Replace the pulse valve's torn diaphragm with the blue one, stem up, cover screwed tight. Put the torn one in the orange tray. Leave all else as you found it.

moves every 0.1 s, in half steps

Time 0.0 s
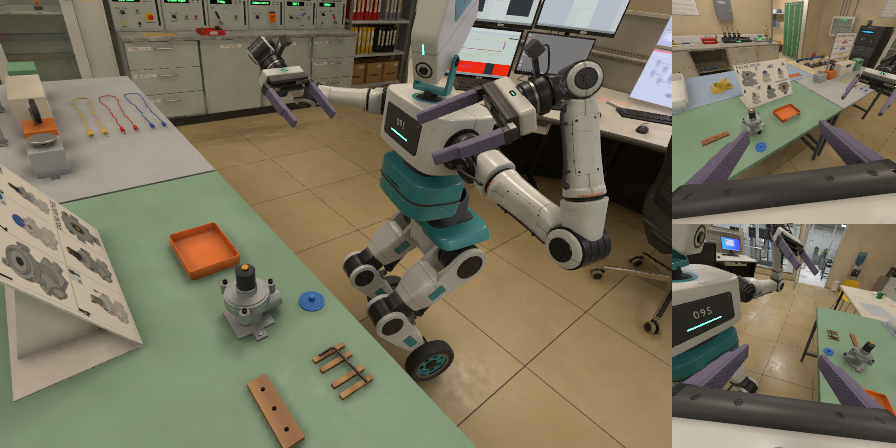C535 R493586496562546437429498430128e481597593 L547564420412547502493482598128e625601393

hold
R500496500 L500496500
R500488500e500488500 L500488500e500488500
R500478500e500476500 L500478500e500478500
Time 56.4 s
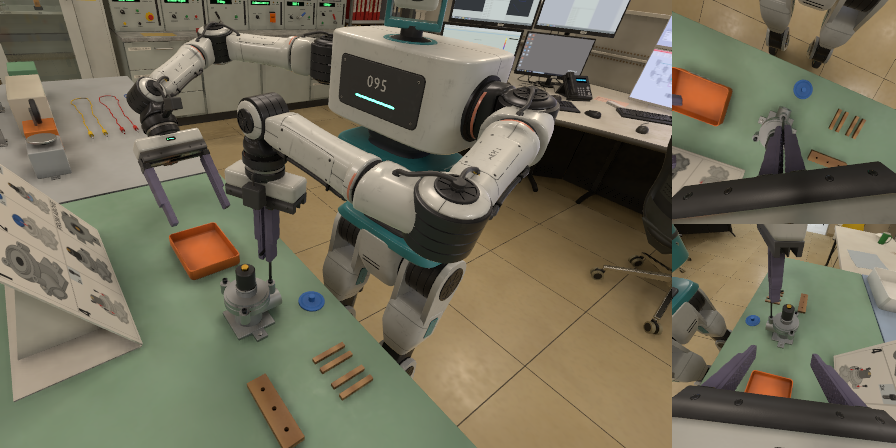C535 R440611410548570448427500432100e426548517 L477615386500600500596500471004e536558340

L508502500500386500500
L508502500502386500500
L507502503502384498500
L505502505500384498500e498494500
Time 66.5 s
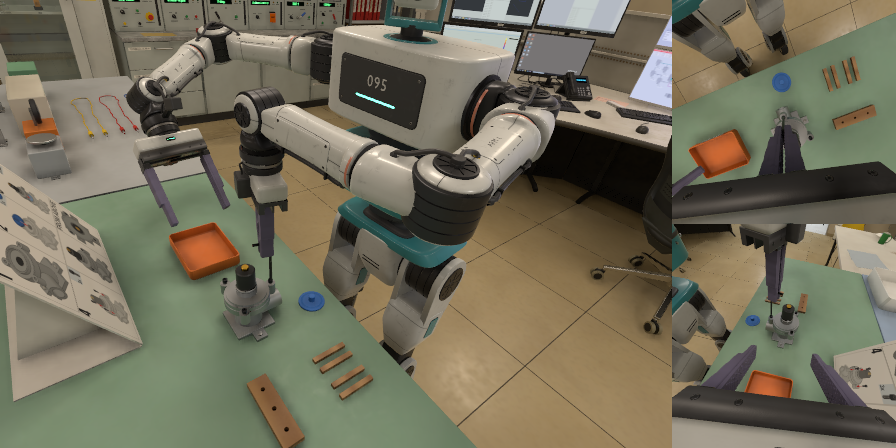C535 R440611410548571448427500432100e426548517 L476614387500600500530500405004e534551341

L499500504500560502500
L500502500500532500500
L500506500500514500500
L500510500
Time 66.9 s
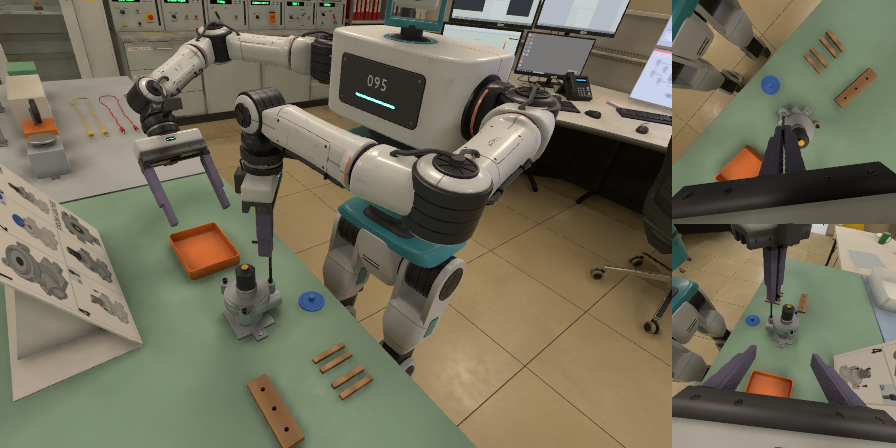C535 R440611410548571448427500432100e426548517 L476614388500600500499500400004e534551341

L500508500
L500502500500500500500
hold
hold
L502502498500452500500
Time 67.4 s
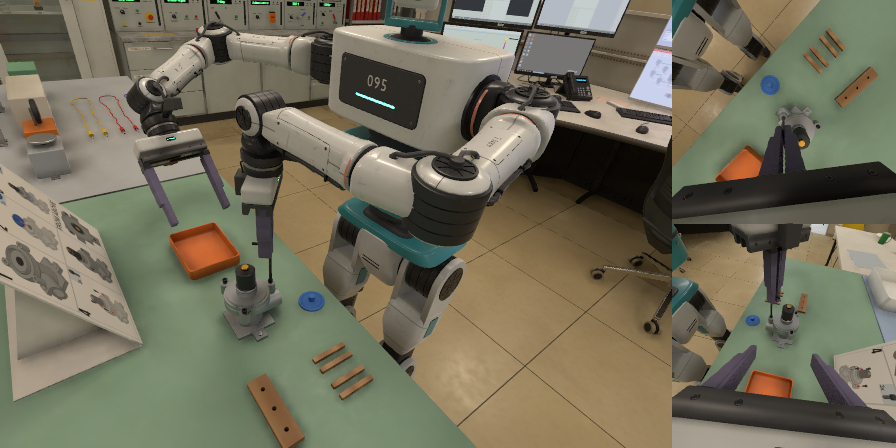C535 R440611410548571448427500432100e426548517 L476615388500600500504500400004e534552341

L503502493500402498500
L503502493500384498500
L505502495500384500500
L507502494500384500500
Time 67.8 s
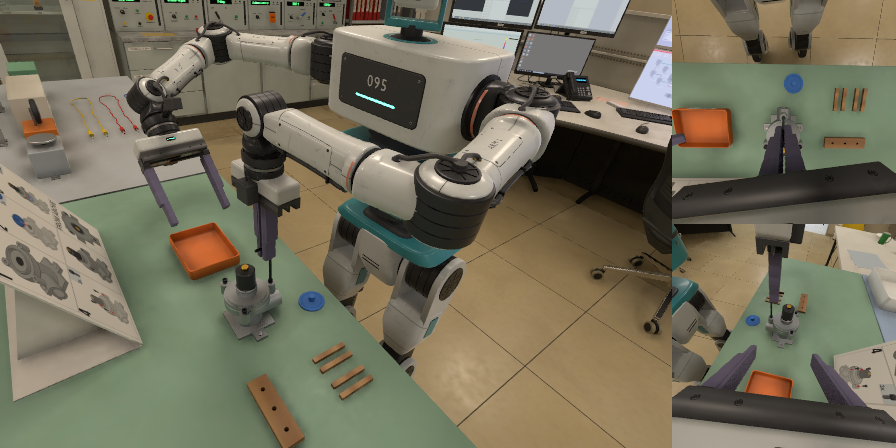C535 R440611410548571448427500432100e426548517 L477615386500600500579500438004e535552340

L507502496502384500500
L508502498502382500500
L508502500500382498500
L509502502500384498500
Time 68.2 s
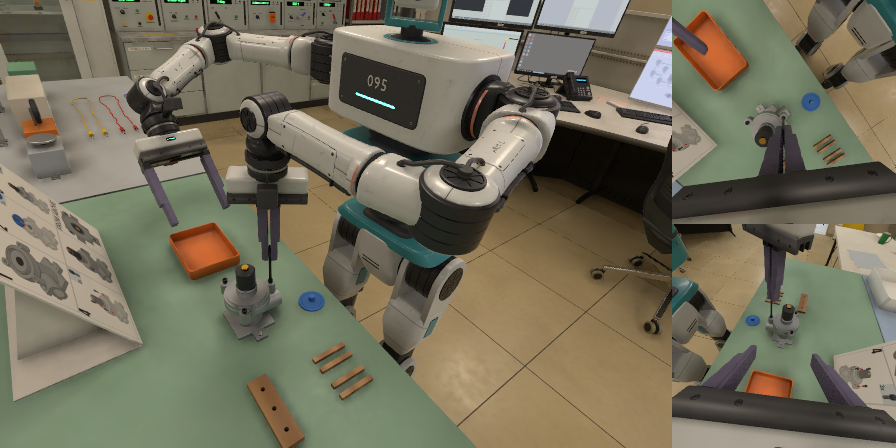C535 R440611410548571448427500432100e426548517 L478615386500600500597500523004e537553339

L507502503500384500500
L507502505500384500500
L505502505502384500500
L503502505502384500500
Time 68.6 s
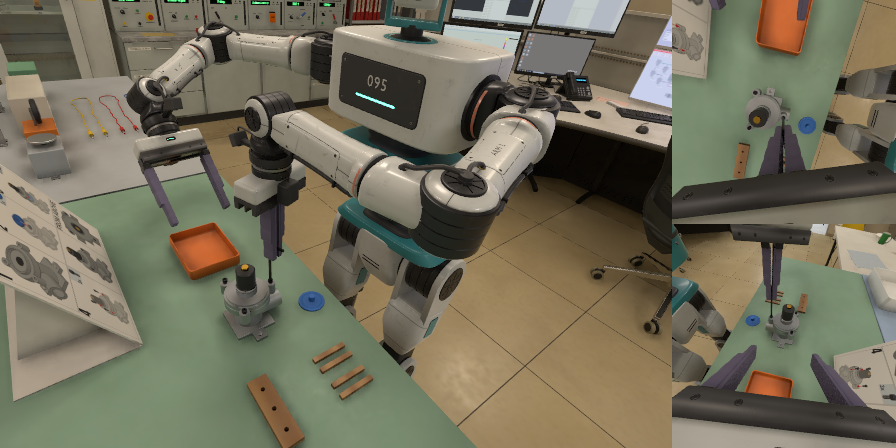C535 R440611410548571448427500432100e426548517 L479615387500600500544500590004e537555339

L504502507500384500500
L502502508500384498500
L499502506500384498500
L497502507500382498500
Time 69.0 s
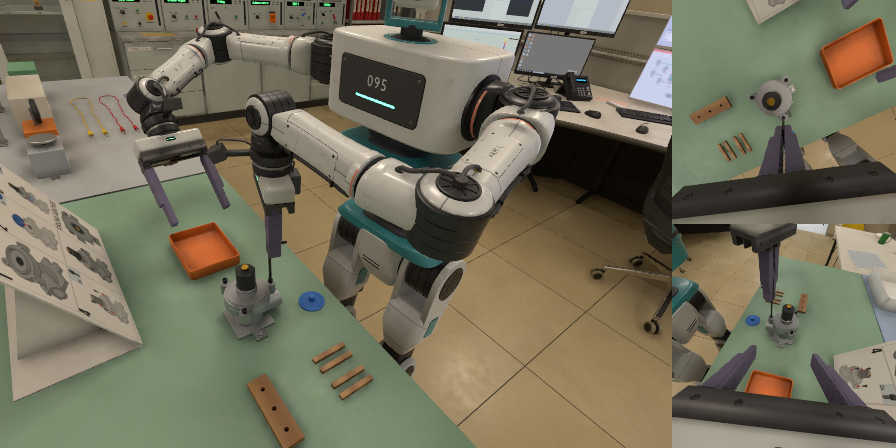C535 R440611410548571448427500432100e426548517 L479615389500600500458500591004e536556340

L497502507500382500500
L495502505500384500500
L495502503502384500500
L492502502502384500500
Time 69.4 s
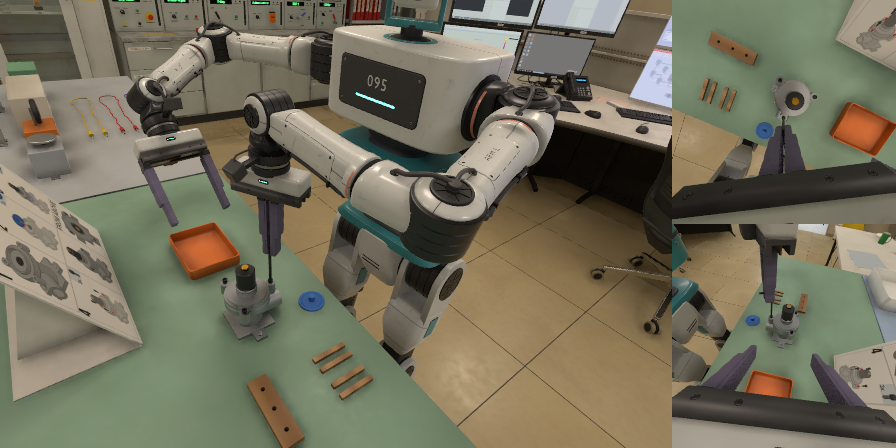C535 R440611410548571448427500432100e426548517 L478615390500600500403499524004e535558341

L492502502500384498500
L494502499500384498500
L493500497500392500500
L497496497500432500500
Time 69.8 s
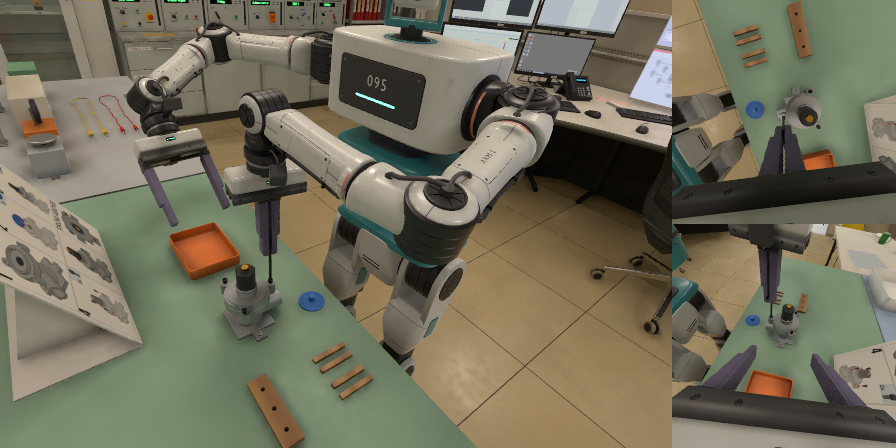C535 R440611410548571448427500432100e426548517 L477615390500600500416500446004e534560342

L500490500500484500500
L502490502500546500500
L507496503500594500500
L506500501500614500500
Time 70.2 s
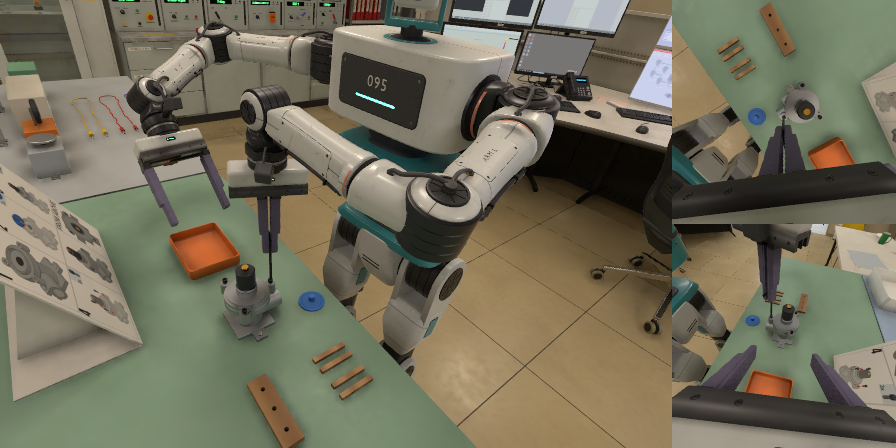C535 R440611410548571448427500432100e426548517 L478614390500600500401500487004e534558342

L506500499500616500500
L508500498500616500500
L507500496500616500500
L505500495500616500500
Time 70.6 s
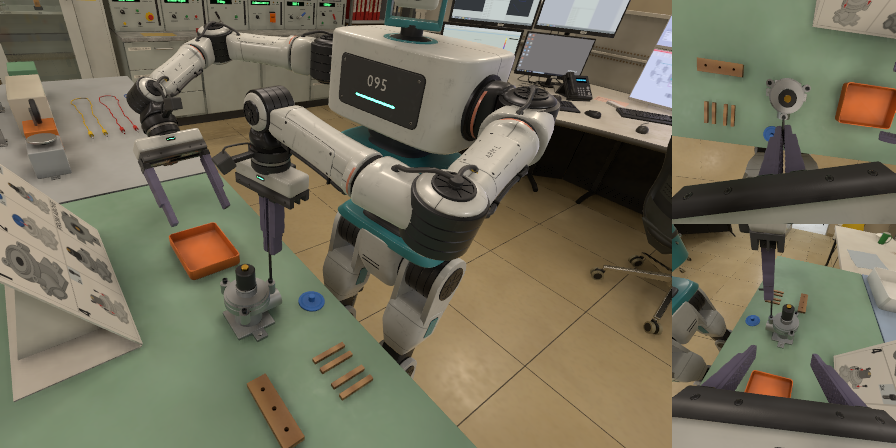C535 R440611410548571448427500432100e426548517 L479614389500600500427500569004e535557341

L505500495500616500500
L503500493500618502500
L501500494502618502500
L500500492500616500500
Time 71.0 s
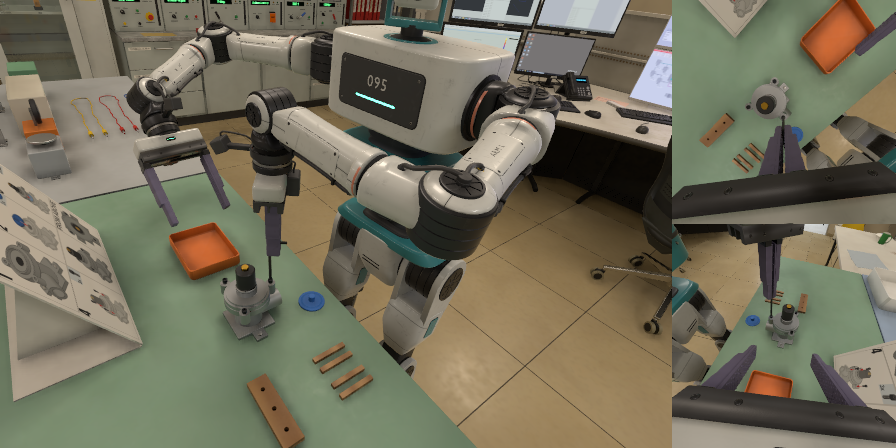C535 R440611410548571448427500432100e426548517 L480614388500600500508500600004e537555339

L498500492500616500500
L497500495500618500500
L495500495500618500500
L495498495500616500500
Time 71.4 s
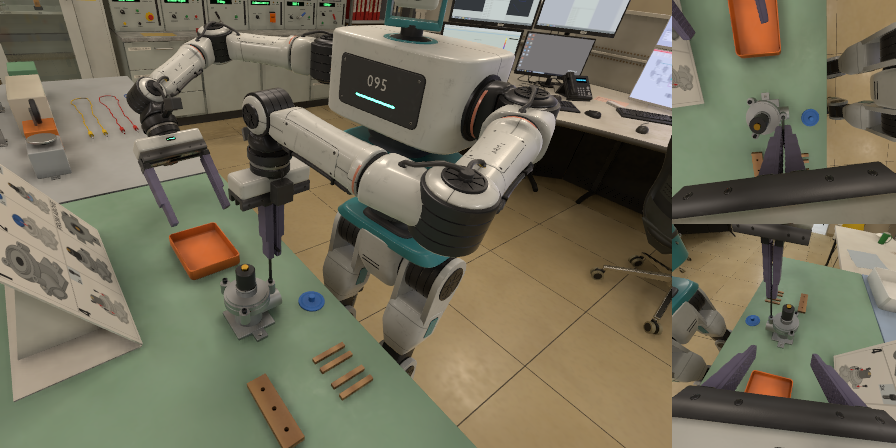C535 R440611410548571448427500432100e426548517 L479614386500600500583500556004e537554339

L493498495500616500500
L493500497500618500500
L492500502500618500500
L492500502500616502500
